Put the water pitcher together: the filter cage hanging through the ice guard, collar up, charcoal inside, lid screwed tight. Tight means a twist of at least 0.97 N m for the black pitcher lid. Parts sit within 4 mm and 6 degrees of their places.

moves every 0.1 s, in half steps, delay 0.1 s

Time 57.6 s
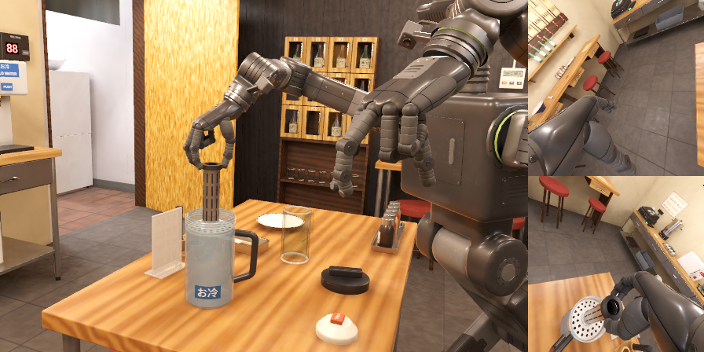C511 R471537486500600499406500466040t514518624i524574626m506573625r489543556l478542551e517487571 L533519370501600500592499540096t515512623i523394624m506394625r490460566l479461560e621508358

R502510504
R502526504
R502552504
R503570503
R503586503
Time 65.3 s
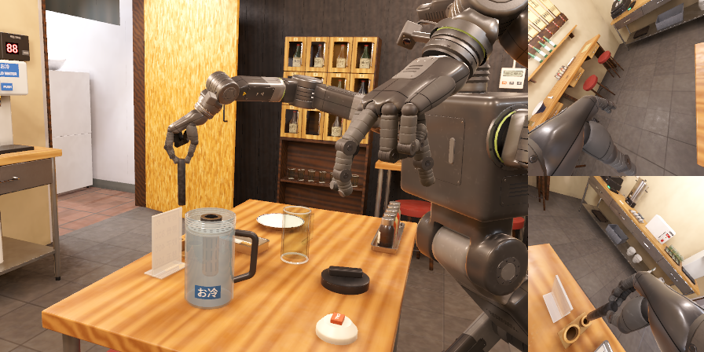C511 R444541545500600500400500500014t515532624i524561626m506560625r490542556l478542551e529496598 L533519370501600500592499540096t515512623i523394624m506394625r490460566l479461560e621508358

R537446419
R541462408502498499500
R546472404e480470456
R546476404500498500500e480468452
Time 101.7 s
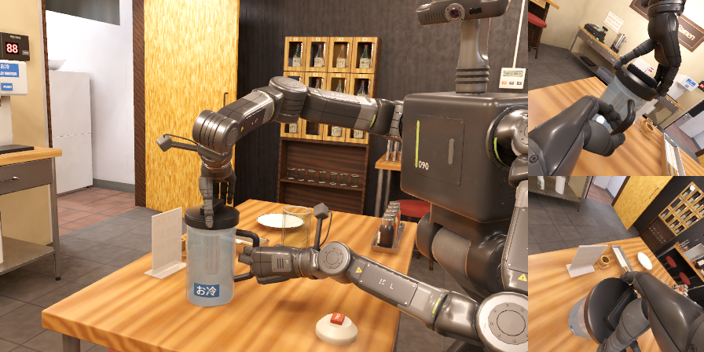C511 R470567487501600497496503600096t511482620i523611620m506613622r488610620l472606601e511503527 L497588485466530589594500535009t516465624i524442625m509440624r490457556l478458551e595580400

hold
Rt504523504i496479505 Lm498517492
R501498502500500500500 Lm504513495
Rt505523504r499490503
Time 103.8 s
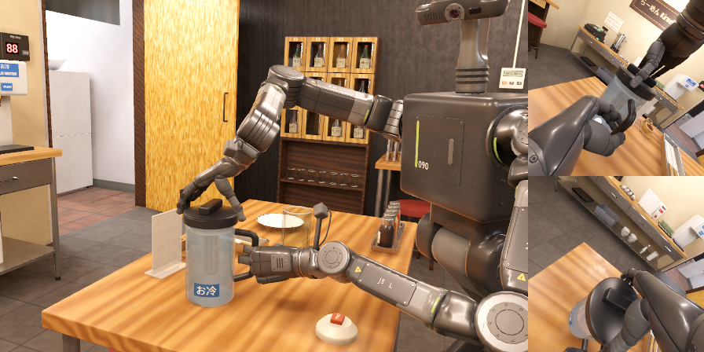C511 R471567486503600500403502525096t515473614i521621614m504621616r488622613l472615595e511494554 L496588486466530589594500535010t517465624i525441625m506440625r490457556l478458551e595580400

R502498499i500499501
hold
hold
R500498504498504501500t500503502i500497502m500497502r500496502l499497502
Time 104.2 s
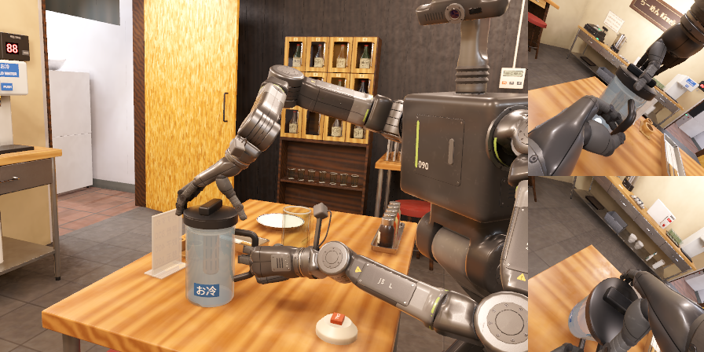C511 R471567486503600501403503522096t515473614i521620615m504621616r488622613l472615594e511494554 L496588486466530589594500535010t517465624i525441625m506440625r490457556l478458551e595580400

R499498507t500505504i500495504m500495504r500494504l500495504
R501498506500506500500i500495504m500495504l500495504
R503498505500506500500t500503502i500494504m500494504r500495503l500493505 Lt504468485
R501498502500506500500t501500500i500492504m500494503r500495503l499493505
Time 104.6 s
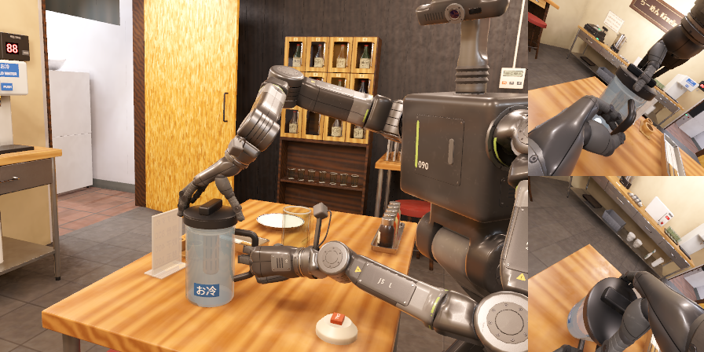C511 R471567487503600500403503526096t515477618i521615619m504615621r488616617l473607600e511494555 L496588486466530589594500535010t517465624i525441625m506440625r490457556l478458551e595580400

R501498502500506500500t500497497i500497501m500494503r500495503
Rm500494503r500496503
R503498501500508500500t500500499i499498501m500499500r500494503l500502499
R503498501500522500500t500515506i499492503m500497500
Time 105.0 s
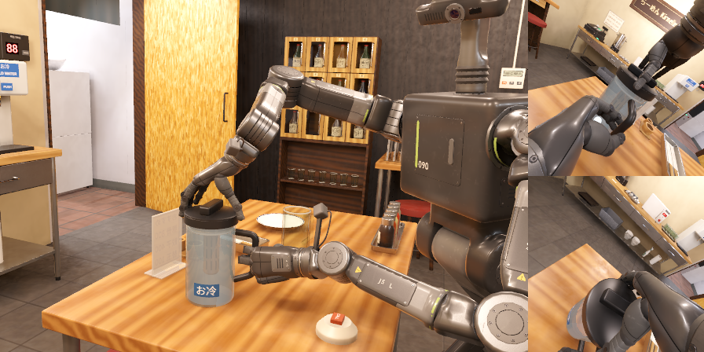C511 R470567487502600500405502530096t515475615i522612620m504611623r488610620l472602604e511494554 L497588486466530589594500535010t516465624i525441625m506440625r490457556l478458551e595580400

R503498501500536500500t501528509i499484505m500493500
R502498499500544500500t502536508i499479505m500489501r500494502
R502500499500546500500t505533506i498479505m500487502r500491502
R502500499500548500500t510531506m499485502r500489503
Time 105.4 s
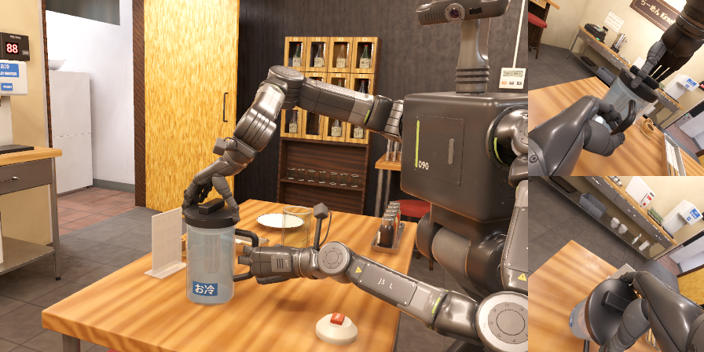C511 R470567487503600499416503554096t507483619i523611621m505613622r488611620l472604603e510495548 L496588485466530589594500535009t516464623i525441625m506439625r490457556l478458551e595580400

R502502499500548500500t513530505
R504502498500538500500t516530505i496479505
R503502497500528500500t518529505
R501498502500500500500t519529505m498483503r499488503 L501498502500500500500
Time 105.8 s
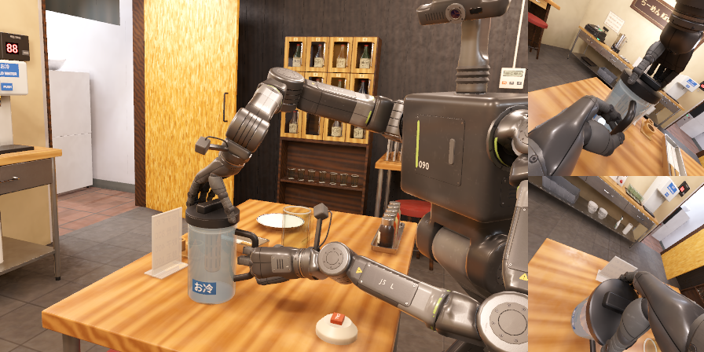C511 R470566488503600499431503572096t506484620i523612621m505614622r488612620l472604603e510497543 L496588484466530589593500536008t516464623i525442625m506439625r490457556l478458551e595580400

Rt520528505i495478506r499487503
hold
Rt512528504i496477505r501491503
hold
L501498502500500500500
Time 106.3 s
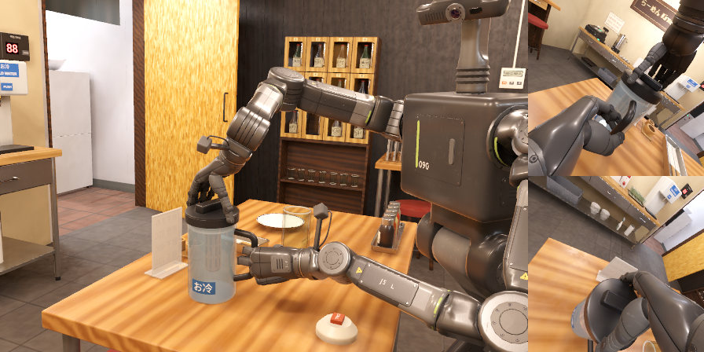C511 R470566488503600499427503568096t514483621i521612621m503612622r486609620l472604603e510496544 L496587483466530589593500536008t516464623i525441625m506439625r490457556l478458551e595579399

Rt511527504r501489503 L501498502
hold
Rt508526504i497477506
Lt504470486i496517493
R501502497499502503500t506526504r502489503 L502500510t502484494i498509497m499509496
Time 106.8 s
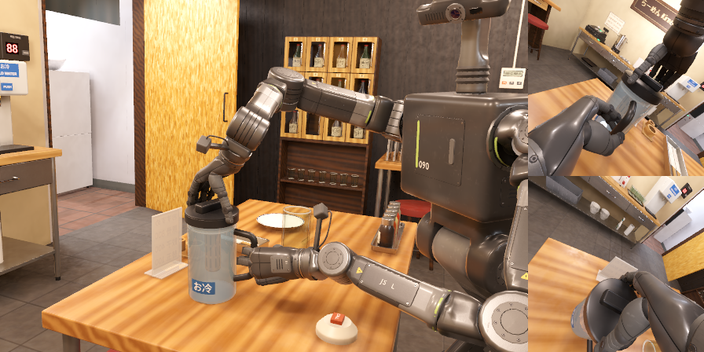C511 R470566488503600499427503568096t517482621i521611621m503612623r486609621l472604603e510496544 L496587483466530589593500536008t516464623i525442625m506439625r490457556l478458551e595579398

R501502497499498503500 L504502514t501500500i499500500m500501500
R501502497500494500500t502513503i498488504m501492502r501495502 L504502514t500501500i500499500m500499500
R499502498500494500500t501500500i500499500m501500500r500500499 Lt500502500i500498500m500499500
R499502498499494503500t498499499i501501499m501501499r500502499l500501500 L503502505t500503500i500498500m500499499
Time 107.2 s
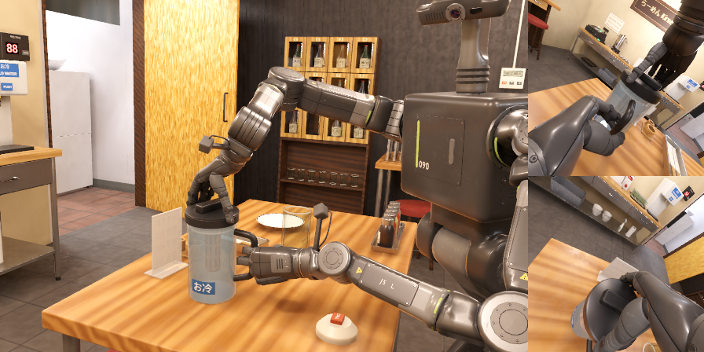C511 R470566488503600499424503565096t519482621i520612621m502612623r486609621l472604603e510496545 L496587484466530589593500536010t517464623i525440625m506437625r490457556l478458551e595580400

R501502497499492503500t498498499i501501499m500502499r501502499l500502499 Lt500504500i500497500m500499499
R502500499498490501500t499499499i500501499m500502499r501502499l500503498 L503500501t499510500i500492500m500492499r500502503l501502502
R501498502500488500500t500498498i500502498m500503498r500503498l500504497 Lt499513501i500489500m500488500r500503504l500501502
R501496502500490500500t500494495i500508494m501507494r501510493l500512491 Li499491500m500491500r500502506l500501504
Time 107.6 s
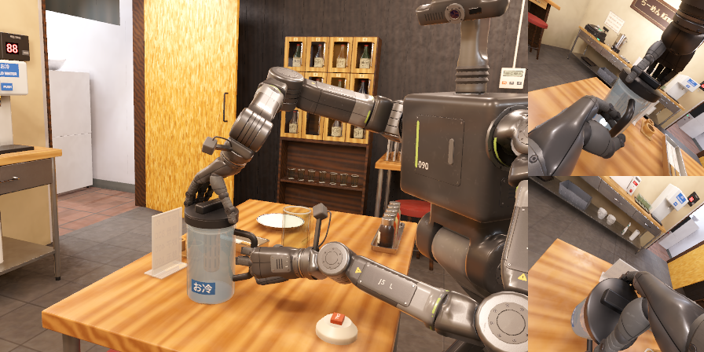C511 R470566488503600498420503560096t516479619i521615619m502615621r486612619l472605602e510496547 L496588485466530589593500536024t516471623i525434625m506431624r490458558l478459552e595580400

R502490499t502491494i500509494m501508493r502510493 Lm500498501l500501503
R502482499t498494495m501506495r502509493 L505496496i499498500r500500503l501502504
R503474501t498497498i500501500m501502499r501504497l499505496 L508498485r500500502l501502503
R503458501t498500500r500501499l499503497 L514498463r500500502l501501504
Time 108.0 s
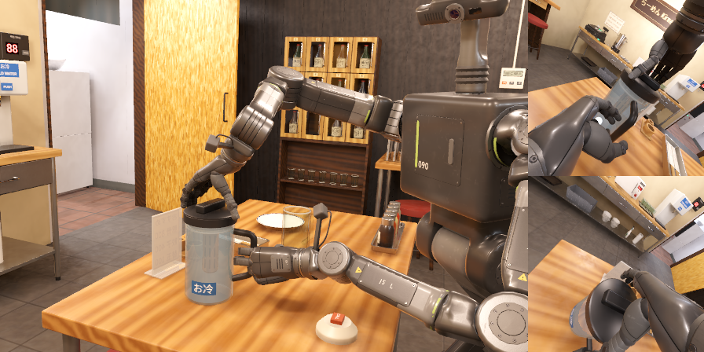C511 R470564488503600499418503557096t516471613i521623613m503623614r488623611l472616593e510494548 L497588484466530589593500536038t515479624i524427625m506426625r490460563l478461556e596580399

R502438499 L524496438r500500502l500500502
R502422499 L530490422r500500502
R504420500l500501499 L532480421l500500501
R504430500 L527476435
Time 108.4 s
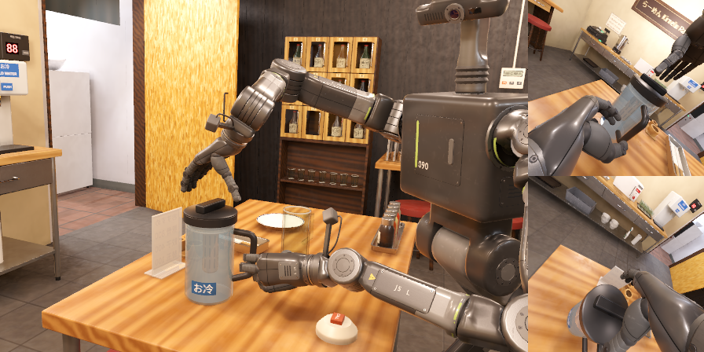C511 R470552488503600498418503557096t515471614i521622614m504622615r488623611l471618591e512488549 L501587471466530589593500536038t515480624i524427625m506427626r490460565l478461559e603574387

R501450502 L519478456
R501472502 L509488476
R501488502 L503494492
hold
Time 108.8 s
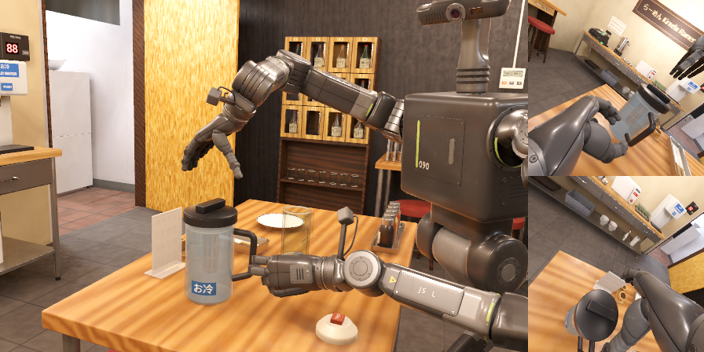C511 R470543488503600499418503557096t515471614i521622614m504622615r488623611l471619590e514485549 L504583462466530589593500536038t515480624i524427625m506427626r490460566l479461560e606569382

hold
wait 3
R499498503
hold
hold
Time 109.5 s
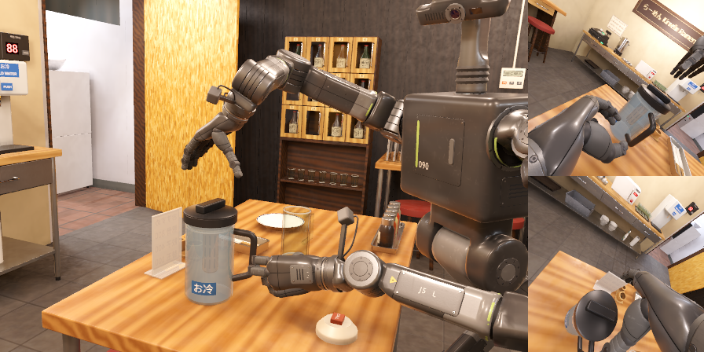C511 R470543488503600499418503557096t515471614i521622614m504622615r488623611l471619590e514485549 L504583462466530589593500536038t515480624i524427625m506427626r490460566l479461560e606569382

hold
hold
hold
hold
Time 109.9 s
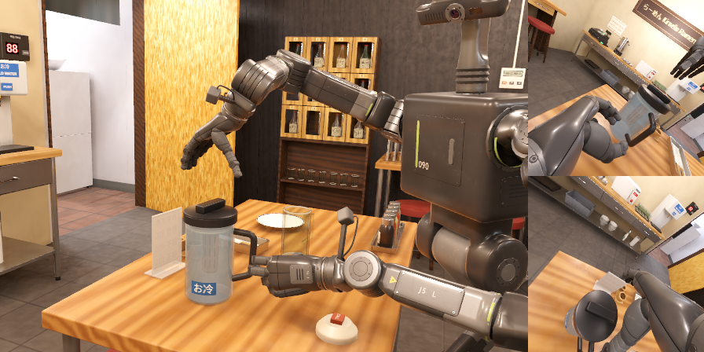C511 R470543488503600499418503557096t515471614i521622614m504622615r488623611l471619590e514485549 L504583462466530589593500536038t515480624i524427625m506427626r490460566l479461560e606569382

hold
hold
hold
hold
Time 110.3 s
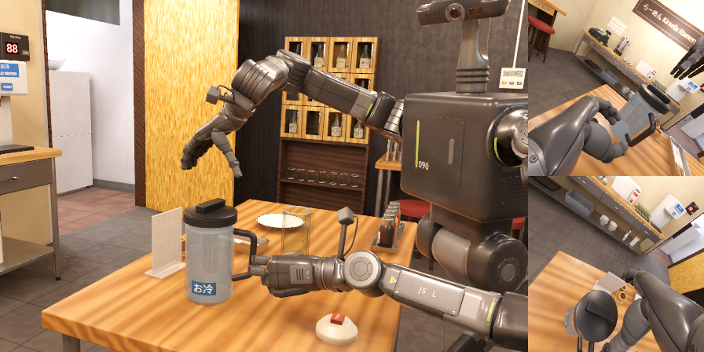C511 R470543488503600499418503557096t515471614i521622614m504622615r488623611l471619590e513485549 L504583462466530589593500536038t515480624i524427625m506427626r490460566l479461560e606569382

done
